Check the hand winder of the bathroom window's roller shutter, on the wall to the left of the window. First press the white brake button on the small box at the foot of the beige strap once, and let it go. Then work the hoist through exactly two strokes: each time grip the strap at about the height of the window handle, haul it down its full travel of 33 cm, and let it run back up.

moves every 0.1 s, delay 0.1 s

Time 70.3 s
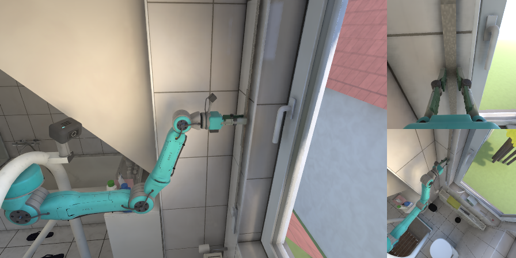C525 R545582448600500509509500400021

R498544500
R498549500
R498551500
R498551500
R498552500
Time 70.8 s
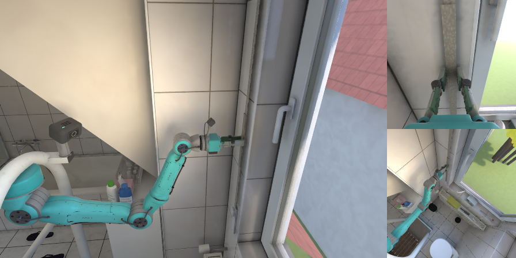C525 R545608448600499509509500400021

R498553500
R498552500
R498552500
R498553500
R498553500
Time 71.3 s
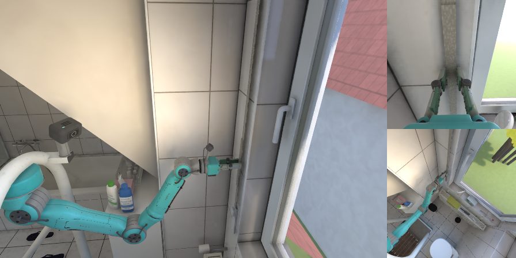C525 R545636448600498509509500400021

R498549500
R498544500
R498535500
R499526500
R499518500
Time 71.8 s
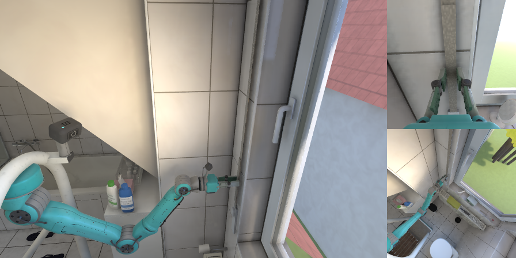C525 R545658448600497509509500400021

R498514500
R498509500
hold
hold
R499505500500500503519
hold
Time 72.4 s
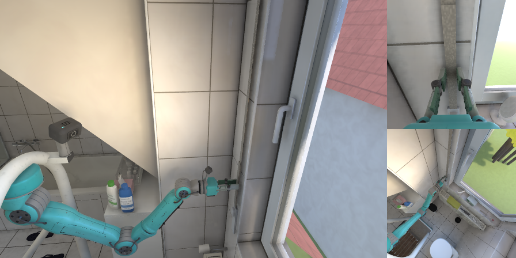C525 R545661448600498509509500400021

hold
R498502500
hold
hold
R499493500
